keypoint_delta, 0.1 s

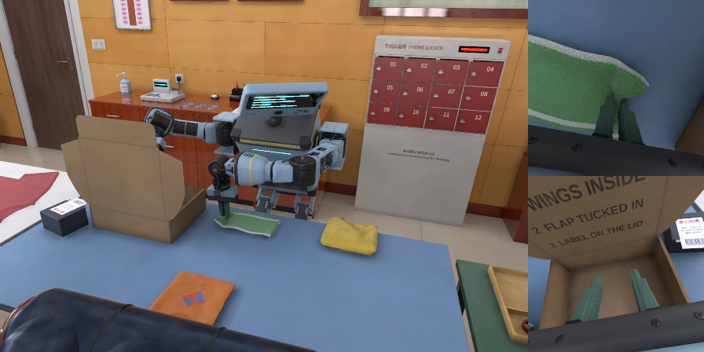R -467 561 1335, -24 64 -73, -95 0 31, 40. L -144 750 1283, 7 100 -3, -95 8 31, 8. Base. Camera 1536, 0 41 91, 100 -1 0

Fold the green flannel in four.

R501500500 L523478492487498506478503508
